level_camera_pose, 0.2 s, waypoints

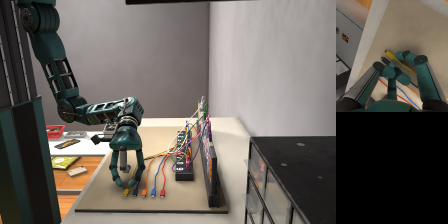R -135 397 669, -2 89 -45, 4 45 89, 26, tips 0 29 105, 15 9 152, -15 9 152. Base. Camera 436, -1 27 96, 100 3 0
R466599417498589455504545589026t500500500i500500500m500500500 B500500500

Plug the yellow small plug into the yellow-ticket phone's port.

R466601417498589455504545589027t500501501i500500501
